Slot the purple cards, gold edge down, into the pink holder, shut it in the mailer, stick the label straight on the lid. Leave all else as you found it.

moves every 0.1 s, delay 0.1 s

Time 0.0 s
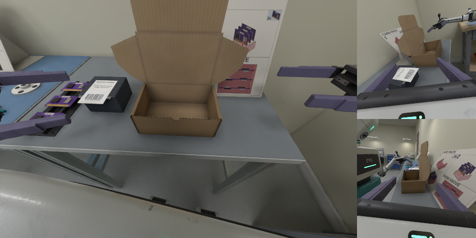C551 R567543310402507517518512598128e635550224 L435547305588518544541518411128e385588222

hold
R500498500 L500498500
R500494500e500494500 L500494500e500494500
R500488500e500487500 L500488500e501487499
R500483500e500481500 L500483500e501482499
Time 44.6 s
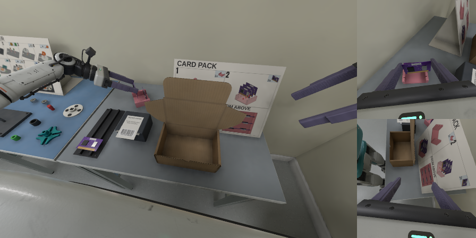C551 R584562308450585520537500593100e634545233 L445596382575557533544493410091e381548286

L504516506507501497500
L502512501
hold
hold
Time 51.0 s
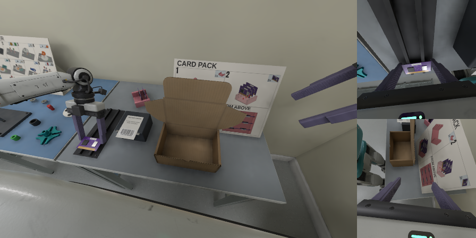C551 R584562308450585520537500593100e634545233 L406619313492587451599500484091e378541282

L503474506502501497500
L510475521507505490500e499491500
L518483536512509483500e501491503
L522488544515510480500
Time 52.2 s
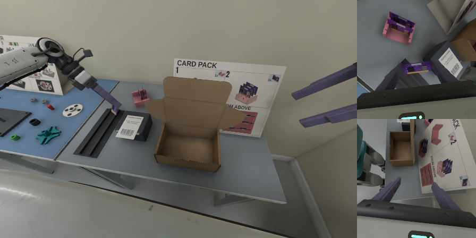C551 R584562308450585520537500593100e634545233 L427601355550586500564463433091e377540281

L518491535527507487500
L518491535527507487500
L518490534526507486500
L519492532525507487500
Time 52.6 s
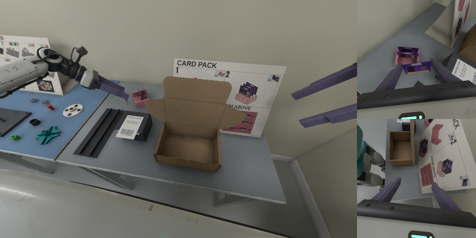C551 R584562308450585520537500593100e634545233 L435597371568569525550482415091e376543280

L517496528522506489500
L510507518514503493500e507512506
L504516508506501497500
L501512501
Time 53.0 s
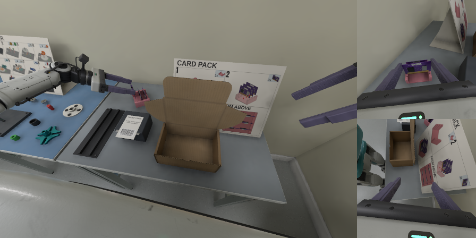C551 R584562308450585520537500593100e634545233 L441598381579550536542499409091e379549283

L501505500
hold
L500500499
hold
L500503499
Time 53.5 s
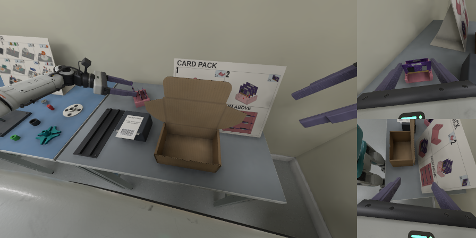C551 R584562308450585520537500593100e634545233 L441600381579550536542500409091e380551283

L500505500
L500506500
L500507500
L500510500
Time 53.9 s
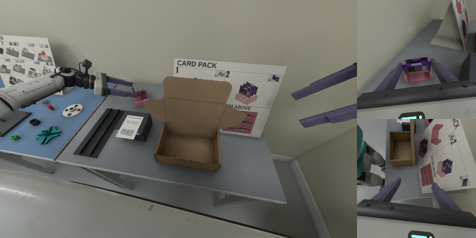C551 R584562308450585520537500593100e634545233 L441602381579550536542500409091e380552283

L500514500
L501516500
L501517500
L500511500
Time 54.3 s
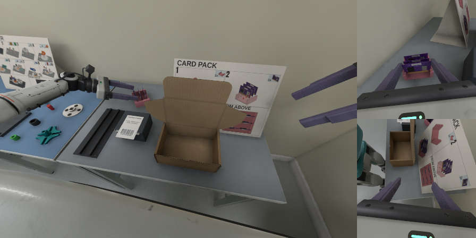C551 R584562308450585520537500593100e634545233 L441608381579550536542500409091e382554284

hold
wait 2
L500501500500500500529
hold
hold
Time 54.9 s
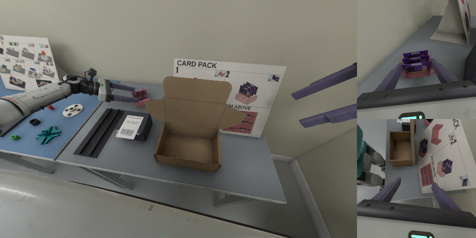C551 R584562308450585520537500593100e634545233 L441610381579550536542500409091e382555285

hold
L500500500
hold
L502502501498500505500
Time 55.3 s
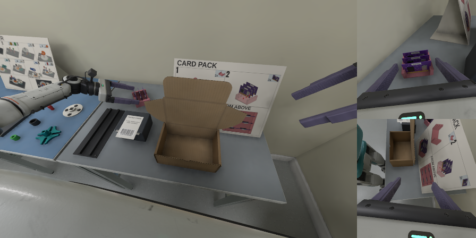C551 R584562308450585520537500593100e634545233 L441611381579550536542500409120e382555284

L505506502494500513500
L508507503491500519500
L507507503490500521500
L506508503491500520500
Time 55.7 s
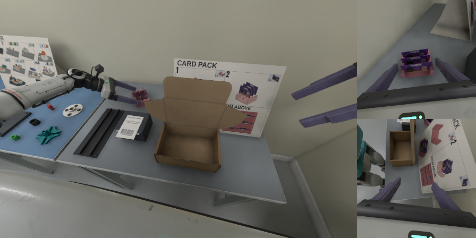C551 R584562308451585520537500593100e634545233 L443612381572562533542500409120e384551288

L506509503492500519500
L506509504494500515500
L506510504496500509500
L505509502498500504474
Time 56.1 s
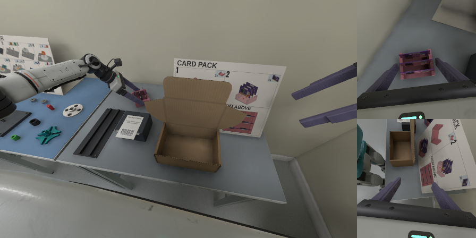C551 R584562308451585520537500593100e634545233 L446616383549585522542500409120e392545297

L502505501
hold
hold
hold
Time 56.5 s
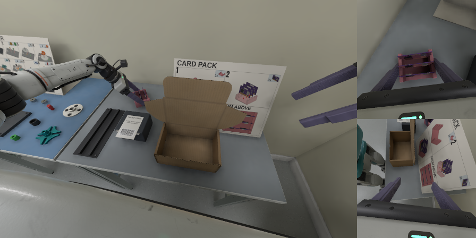C551 R584562308451585520537500593100e634545233 L447619384545587521542500409103e395546299

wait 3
L500482497500499500500
L499464493499498500500
L498454483498494501500
L496454472496490502500e476475481
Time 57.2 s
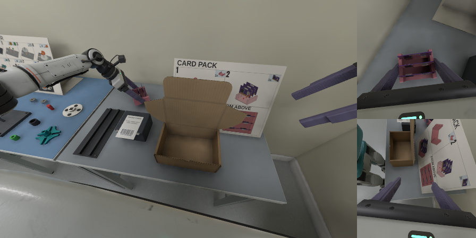C551 R584562308450585520537500593100e634545233 L447611382545587521543500410103e392542297

L496454464495489502500e477476478
L497455461494488502500e479481477
L499456459494487502500e483484479
L502456458494487502500
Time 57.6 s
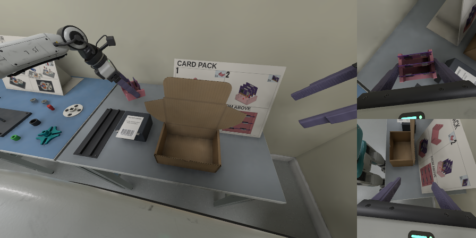C551 R584562308450585520537500593100e634545233 L445592368538590523558496419103e382533288

L505458457494487503500
L508460457494486503500
L512462456494486503500
L516464454495486503500
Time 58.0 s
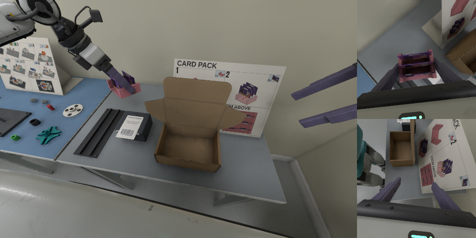C551 R584562308450585520537500593100e634545233 L447573349529593523574493433103e377527280

L521468453496486504500
L525473453497486504500e512477509
L531480455497486503500e517474513
L536487456498486503500e524471518
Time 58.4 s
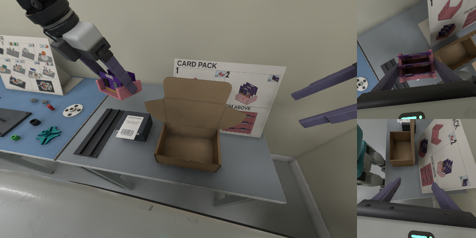C551 R584562308450585520537500593100e634545233 L456559329519595524587495452103e379520282

L541496459500488503500
L545505463502489502500
L548515469503490501500
L548522475504492500500
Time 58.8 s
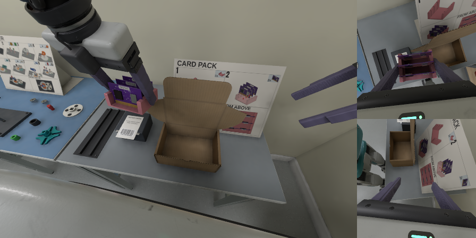C551 R584562308451585520537500593100e634545233 L473557311509595528596500470103e393507291

L547530481505494500500e559480523
L545537486505495499500e562487520
L543541493507496498500
L541545498508498497500
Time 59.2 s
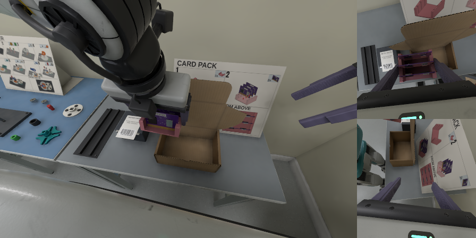C551 R584562308451585520537500593100e634545233 L493570303505593537598503481103e419498301

L538548502508499496500
L533546504507500496500
L520529502504500497500
L507510500502500499500
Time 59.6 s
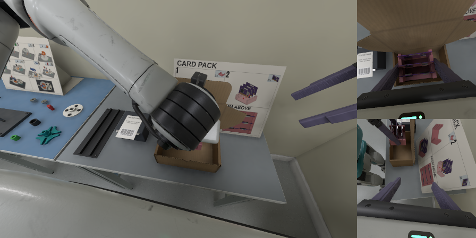C551 R584562308451585520537500593100e634545233 L509590304507587548599500485103e444503308

hold
hold
L501513505
L501527509e505514505
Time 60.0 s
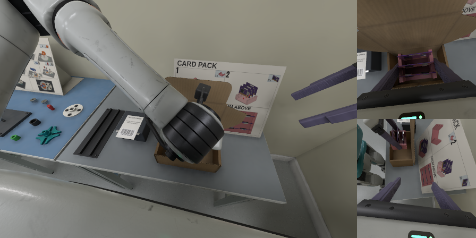C551 R584562308451585520537500593100e634545233 L511592304508587550599500485103e447505308

L501534508e508518506
L501536504e510521507
L500538501e512524506
L500536500e511524505
